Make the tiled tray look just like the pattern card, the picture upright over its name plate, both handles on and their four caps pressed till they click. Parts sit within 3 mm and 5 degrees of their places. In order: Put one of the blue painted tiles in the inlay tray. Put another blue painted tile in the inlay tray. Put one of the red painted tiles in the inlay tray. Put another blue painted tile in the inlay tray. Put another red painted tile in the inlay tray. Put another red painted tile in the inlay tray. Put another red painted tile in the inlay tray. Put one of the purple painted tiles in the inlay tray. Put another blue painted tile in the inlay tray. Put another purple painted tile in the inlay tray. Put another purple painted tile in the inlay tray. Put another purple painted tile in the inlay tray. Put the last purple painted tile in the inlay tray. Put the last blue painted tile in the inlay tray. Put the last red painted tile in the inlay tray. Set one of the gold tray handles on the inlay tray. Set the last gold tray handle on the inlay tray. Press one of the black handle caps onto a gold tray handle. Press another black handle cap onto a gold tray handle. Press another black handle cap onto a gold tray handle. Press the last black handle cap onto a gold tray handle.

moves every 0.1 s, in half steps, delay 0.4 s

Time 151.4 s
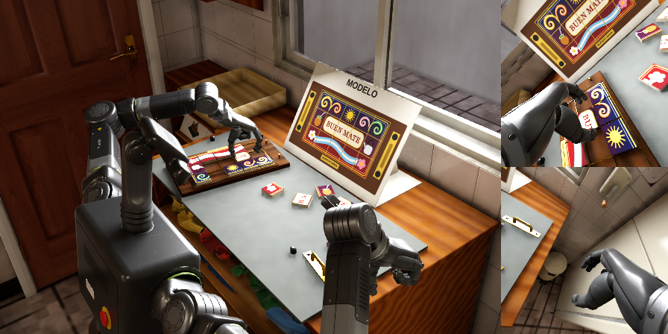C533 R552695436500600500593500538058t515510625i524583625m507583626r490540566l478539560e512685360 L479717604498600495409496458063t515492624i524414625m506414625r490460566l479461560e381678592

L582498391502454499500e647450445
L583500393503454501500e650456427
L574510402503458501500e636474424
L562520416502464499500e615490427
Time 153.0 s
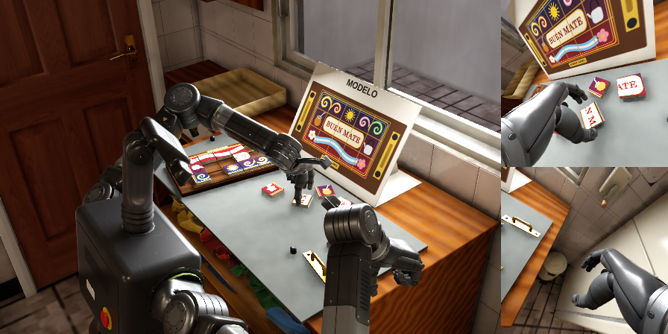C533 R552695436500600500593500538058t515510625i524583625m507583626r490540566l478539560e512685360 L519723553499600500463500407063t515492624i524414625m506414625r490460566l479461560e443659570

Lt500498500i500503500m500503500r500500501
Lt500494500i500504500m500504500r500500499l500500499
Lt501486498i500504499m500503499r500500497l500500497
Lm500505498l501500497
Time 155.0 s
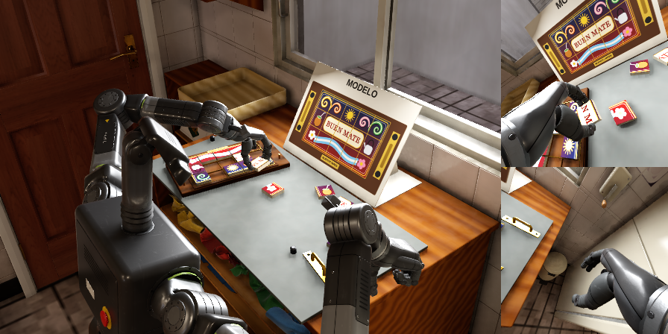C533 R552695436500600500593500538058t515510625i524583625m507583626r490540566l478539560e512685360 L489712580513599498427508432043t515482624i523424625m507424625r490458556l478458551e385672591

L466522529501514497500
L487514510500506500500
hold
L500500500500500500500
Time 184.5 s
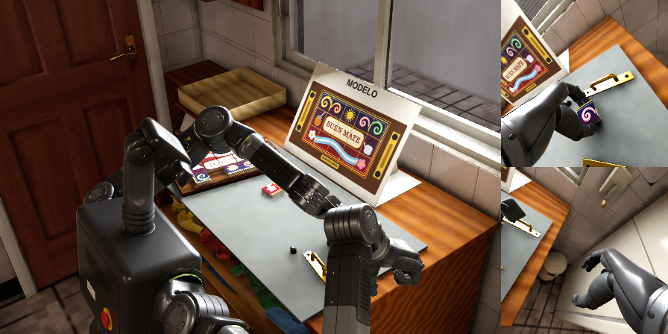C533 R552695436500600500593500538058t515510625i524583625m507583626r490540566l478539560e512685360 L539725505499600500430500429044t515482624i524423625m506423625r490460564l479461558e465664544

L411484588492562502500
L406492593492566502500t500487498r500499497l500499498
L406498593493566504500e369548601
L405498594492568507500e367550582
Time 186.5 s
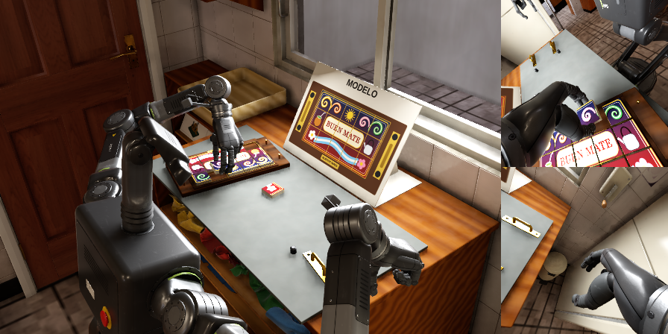C533 R552695436500600500593500538058t515510625i524583625m507583626r490540566l478539560e512685360 L460715584480598506461486591044t515482624i523424625m506424625r490457556l478459551e391688595

hold
hold
hold
L498498497
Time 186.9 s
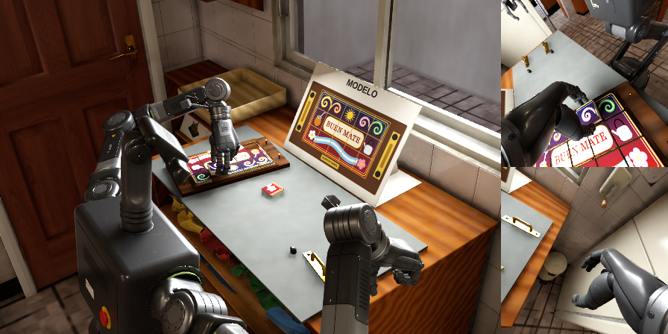C533 R552695436500600500593500538058t515510625i524583625m507583626r490540566l478539560e511684360 L458717586479597507464486592044t515482624i523424625m506424625r490457556l478459551e391689595

hold
hold
hold
L498504501
L498512501
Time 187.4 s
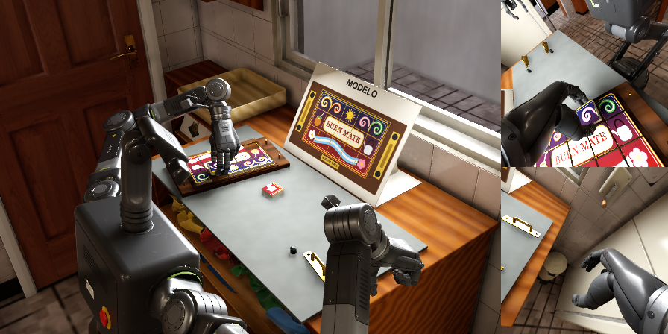C533 R552695436500600500593500538058t515510625i524583625m507583626r490540566l478539560e511684360 L458717585478597507465486592044t515482624i523424625m506424625r490457556l478459551e391689595

L498516501
L497512499
L499506498
L501500497
L502498496
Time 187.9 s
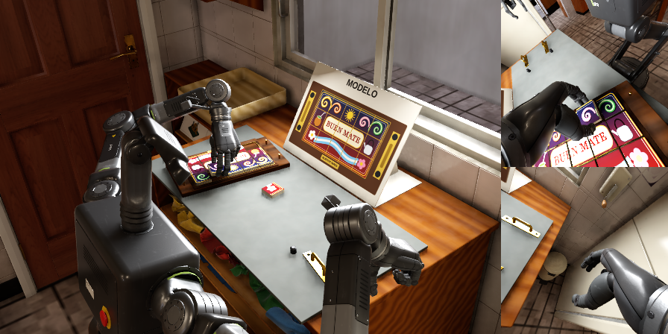C533 R552695436500600500593500538058t515510625i524583625m507583626r490540566l478539560e512684360 L458718586478597507464485592044t515482624i523424625m506424625r490457556l478459551e391689595

hold
L500498496
hold
L499498498
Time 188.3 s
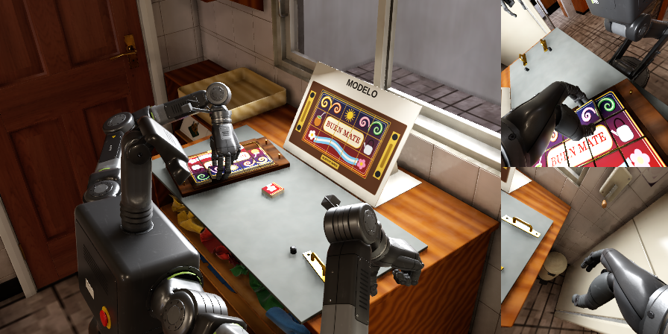C533 R552695436500600500593500538058t515510625i524583625m507583626r490540566l478539560e511684360 L458720586478597507464486592044t515482624i523424625m506424625r490457556l478459551e391690595

hold
hold
Lt500493499i500503500m500503499
L497500499t499500500i500500501m500501500
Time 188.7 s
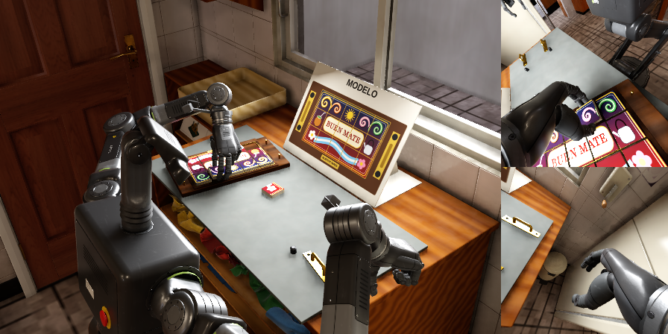C533 R552695436500600500593500538058t515510625i524583625m507583626r490540566l478539560e512684360 L459721585478597507464485592044t516482624i523424625m506424625r490457556l478459551e391690595

Lt500501500i500499500m500499500
Lt500501500i500498500m500498500
Lt500501500i500497499m500497500
Lt500502500i500497500m500496500
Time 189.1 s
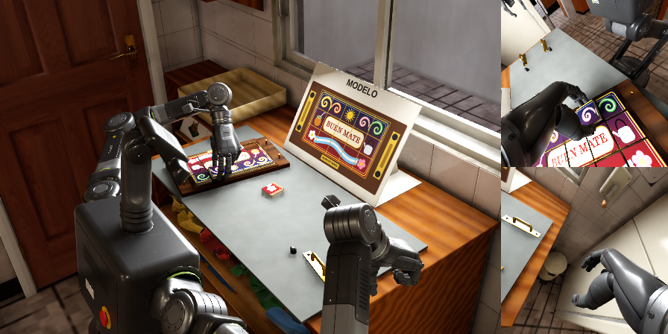C533 R552695436500600500593500538058t515510625i524583625m507583626r490540566l478539560e512684360 L459721585478597507464486592044t516483624i523424625m506424625r490457556l478459551e391690595

Lt500506500i500495500m500492500r500501504l500500502
Lt500505500m500492500l500501503
Lm500492501r500502507l501502506
hold
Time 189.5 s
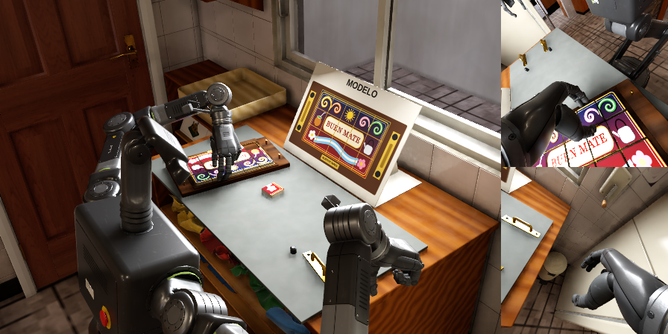C533 R552695436500600500593500538058t515510625i524583625m507583626r490540566l478539560e511684360 L459721585478597507464486592048t516485625i523421625m506423625r490457556l478459551e391690595

L499498498m500500501r500499503l500500503
L499496498m500503500r500500502l500500502
L499492498r500500502l500500502
L497490499r500501502
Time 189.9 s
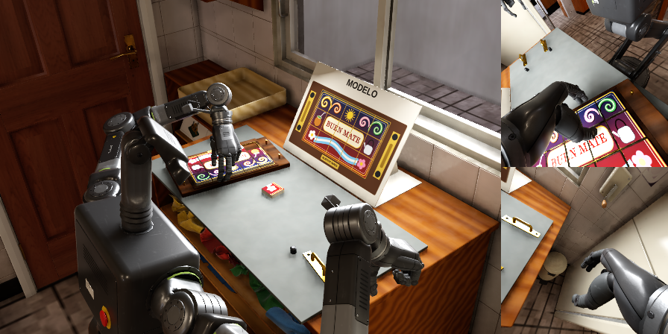C533 R552695436500600500593500538058t515510625i524583625m507583626r490540566l478539560e512684360 L459721585478597507464486592059t515490625i523417625m507414625r490459562l479460556e391690595

L497492499
Lr500501501
hold
hold
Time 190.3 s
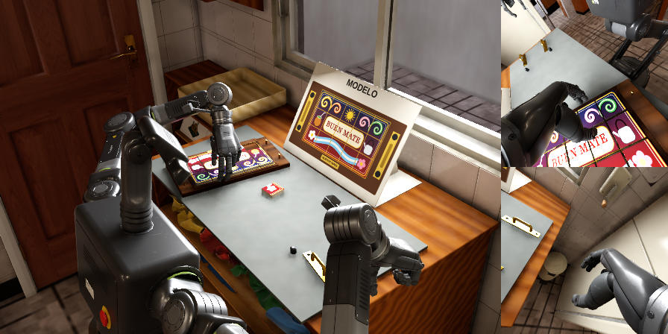C533 R552695436500600500593500538058t515510625i524583625m507583626r490540566l478539560e512684360 L459720585478597507464486592059t515490625i523417625m506416626r490459565l479461558e391690595

L509484495t500502500i500497500m500498500
L521474488500496496500
L547472477498490492500
L568480466497484488500
L587488458496482486500e546490498
L596494454497480483500e545490497
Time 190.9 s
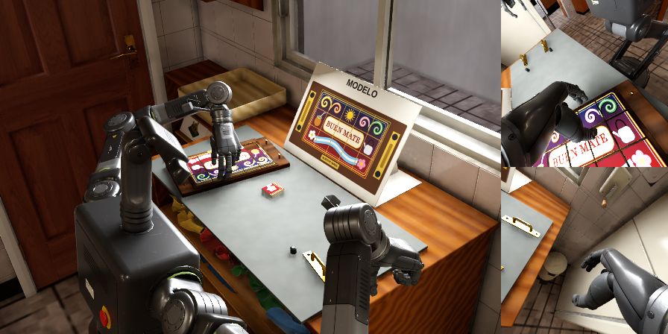C533 R552695436500600500593500538058t515510625i524583625m507583626r490540566l478539560e512684360 L459719585478597507464486592059t515490625i523416625m506416626r490460566l479461559e392689595

L596500454499480482500
L592506455499480482500
L580518459498484485500
L565528468499486487500
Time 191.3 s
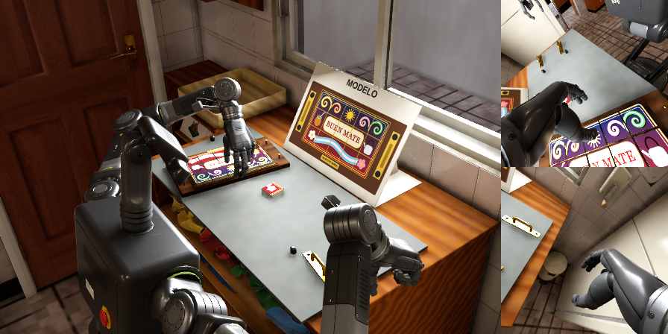C533 R552695436500600500593500538058t515510625i524583625m507583626r490540566l478539560e512684360 L473715579485599503455490589063t515492625i523414625m507414626r490460566l479461559e400688595

L542534480499490491500
L520530490500496493500
L505520497
hold
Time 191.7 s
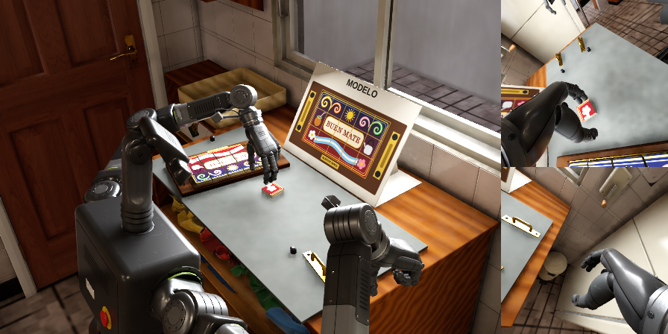C533 R552695436500600500593500538058t515510625i524583625m507583626r490540566l478539560e512685360 L492716569495600501443497582063t515492625i523414625m507414626r490460566l479461559e409688594

hold
hold
L498514501500496500500t500495500i500506500m500506500e494500501
L498528501498494501500t500489500i500511500m500511500
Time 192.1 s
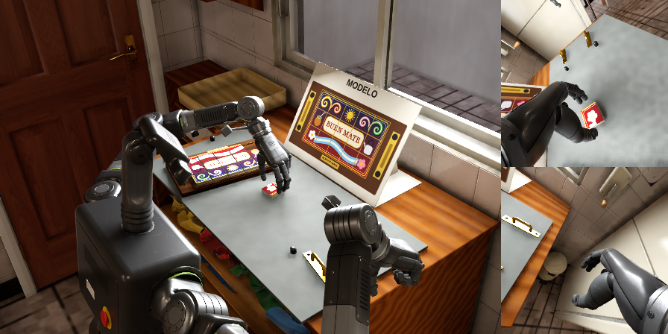C533 R552695436500600500593500538058t515510625i524583625m507583626r490540566l478539560e512685360 L499722567500600500440500580063t515492625i523414625m507414626r490460566l479461559e412691594

L496524500498494501500t500497500i500501500m500501500
Lt500492499i500503500m500503499r500500498l500500499
Lt499498500i500504500m500504500r499500500l500501500
Lt500496500i500505500m500505500r500500501l500500501
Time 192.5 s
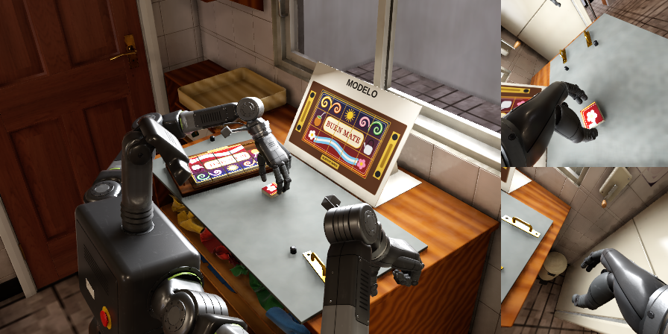C533 R552695436500600500593500538058t515510625i524583625m507583626r490540566l478539560e512685360 L499723567500600500440500580063t515492625i523414625m507414626r490460566l479461559e411691594

Lt500501500i500500499m499500500r500500501
Lt501494499i500500499m500501499r500500499l501500500
L498498501t501488499i500503500m500503499r500500497l501500497
L498494501t501486498i500506500m500505499
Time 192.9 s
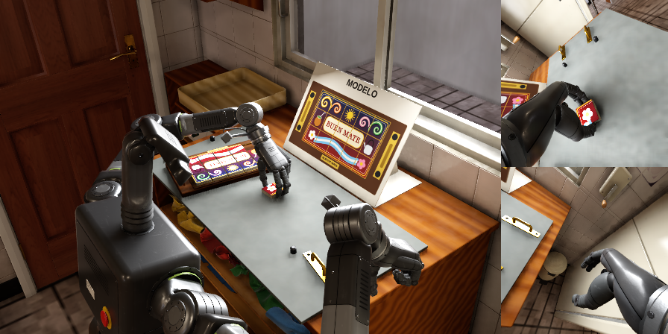C533 R552695436500600500593500538058t515510625i524583625m507583626r490540566l478539560e512685360 L498727567499600500437500578046t515483624i524422626m506422625r490460565l478461559e410692594

L498476504501498497500t500489499r500500497
L496456509502494499500t500488498i499509499m500508498r500500497l501500497
L489438532504480500500
L483434557507462500500i499508499r500500497
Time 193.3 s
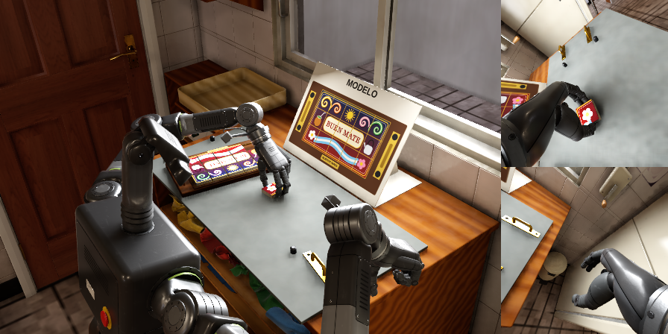C533 R552695436500600500593500538058t515510625i524583625m507583626r490540566l478539560e512685360 L498727567499600500437500578044t516481624i524422625m506422625r490460564l479461558e410692594

L476448584509444499500t501487498r500500497l500500498e448468503
L470468602512432500500
L468486614514424503500r500499497l500500498
L467494617515422505500
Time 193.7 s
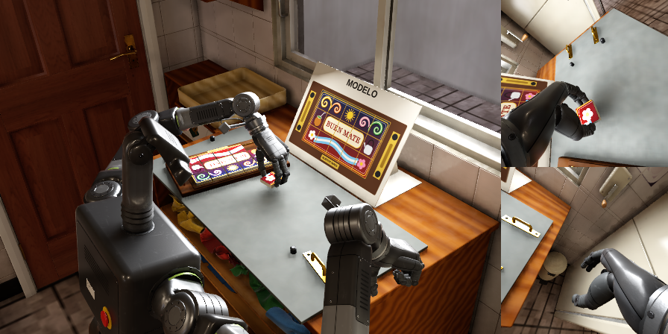C533 R552695436500600500593500538058t515510625i524583625m507583626r490540566l478539560e512685360 L498720570500600501432499574044t515482624i524423625m507423625r490460561l479461555e409689594

L468498619513420506500
L469500616511422507500r499499499l500499499e487486498
L473506607511428510500e501484497
L477512595511436510500
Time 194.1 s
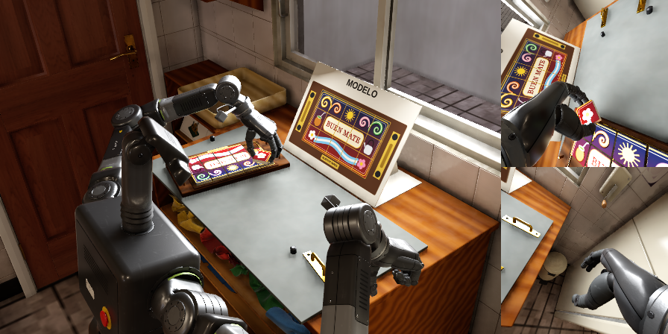C533 R552695436500600500593500538058t515510625i524583625m507583626r490540566l478539560e512685360 L492712593496600509405493530044t515482624i524424625m507423625r490460558l479461553e398684595

L484522568507456508500m500506499r500498499l500499499
L490526541505472504500
L494518517
L496506505
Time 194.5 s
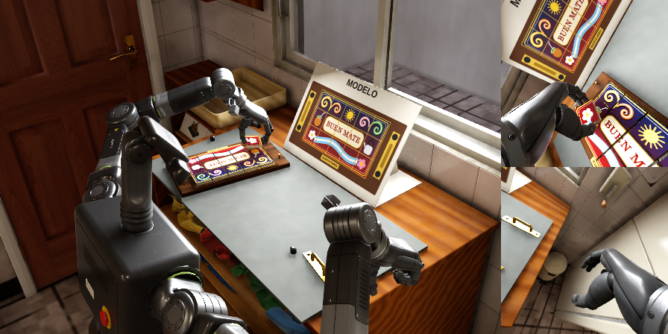C533 R552695436500600500593500538058t515510625i524583625m507583626r490540566l478539560e512684360 L485713616484598511404487477044t515482624i524424625m507423625r490459557l478460552e395682595

hold
hold
hold
L501506497501498502500
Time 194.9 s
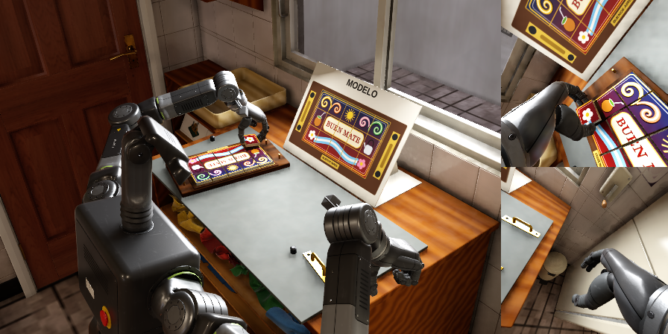C533 R552695436500600500593500538058t515510625i524583625m507583626r490540566l478539560e511684360 L484717624480597510410486460044t515482624i524424625m507423625r490457556l478459551e396682595

L501514495
L500516496
L499510498
L499506498
L502502499
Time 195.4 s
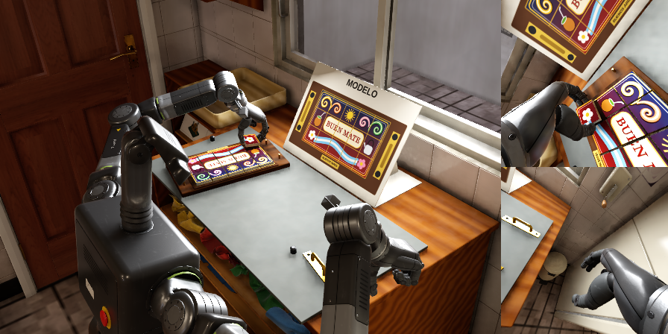C533 R552695436500600500593500538058t515510625i524583625m507583626r490540566l478539560e511684360 L484718624480597510410485459044t515482624i524424625m507423625r490457556l478459551e396683595

hold
L504500500
hold
hold
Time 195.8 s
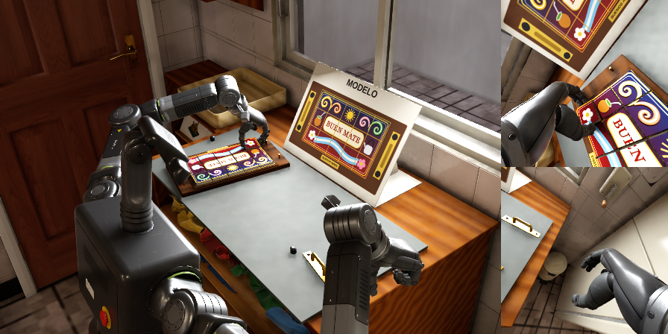C533 R552695436500600500593500538058t515510625i524583625m507583626r490540566l478539560e511684360 L484721623479597511410485459043t515482624i523424625m507423625r490457556l478459551e396683595

L499500498
hold
hold
L499502498t501493499i500503500m500503500
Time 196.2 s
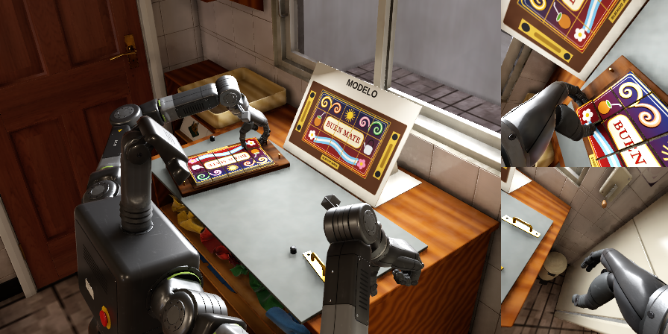C533 R552695436500600500593500538058t515510625i524583625m507583626r490540566l478539560e512684360 L485721623479597511410485459043t515482625i523424625m507424625r490457556l478459551e397683595

Lt500499500i500500501m500501500
Lt500501500i500499500m500499500
Lt500501500i500498500m500498500
Lt500501500i500496500m500497500
Lt500502500i500495500m500496500
Lt500506500i501490500m500494500r500500503l500500502
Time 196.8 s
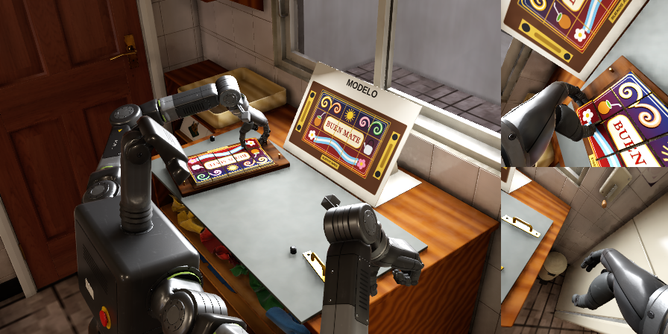C533 R552695436500600500593500538058t515510625i524583625m507583626r490540566l478539560e512684360 L485721623480597511410486459045t515484625i523425626m507424626r490457556l478459551e397684595

Lt501505500i501489500m500496500r500501504l500501503
Lt501503500i501488500r500502507l501502506
Li501495500l500501504
Lt500499500i500502500r500500504l500500502
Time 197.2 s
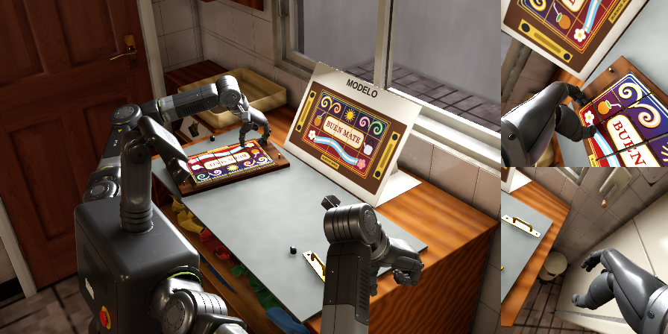C533 R552695436500600500593500538058t515510625i524583625m507583626r490540566l478539560e511684360 L485721623480597511410486459050t514487625i523424625m507420625r490457556l478459551e397684595

L497498499r500500502l500500502
L497496499i500503500m499499500r500500502
L497492499m499498500
Lr500500501l501500502
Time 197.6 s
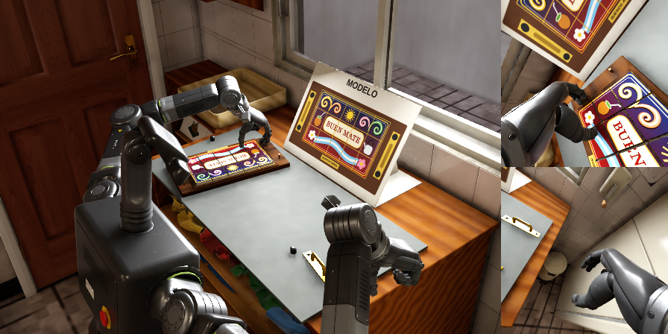C533 R552695436500600500593500538058t515510625i524583625m507583626r490540566l478539560e512684360 L485721623480597511410485459061t515491625i524413625m507417625r490459563l478460556e397684595

L499492498m501500500
Lm501501500
Lr500501501
hold
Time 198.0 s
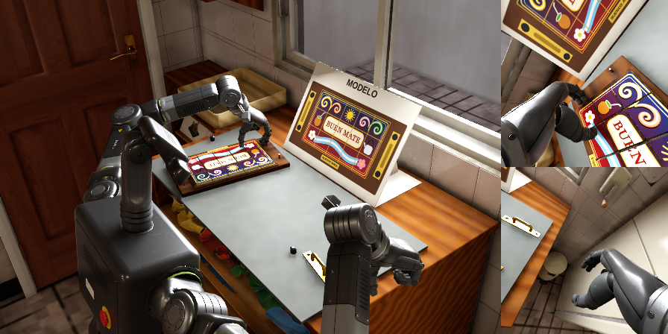C533 R552695436500600500593500538058t515510625i524583625m507583626r490540566l478539560e512684360 L485720623479597511410485459059t515490625i524416625m506416625r490459565l478461558e397684595

R501500497 L497496499
R511504491 L491482496
R525508483 L479464489498496497500
R544516472 L460450472498492492500
R556522462 L439446457497490490500e435492497
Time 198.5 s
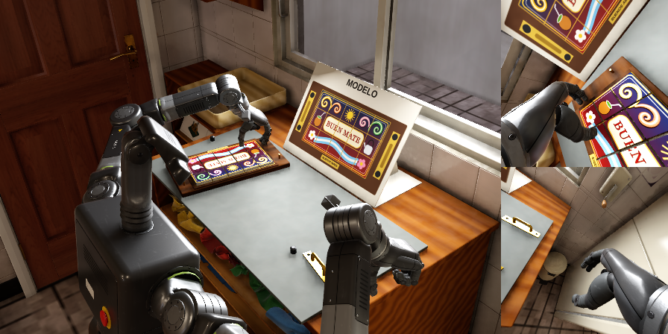C533 R552695436500600500593500538058t515510625i524583625m507583626r490540566l478539560e511684360 L485720623479597510410485459059t515490625i524416625m507417625r490460566l479461560e397683595

R563526458500498500500 L422446444496486489500e420496492
R560524460 L411448437493484488500e413504487
R545516471 L406448432494482485500
R530510480 L402452430494480485500
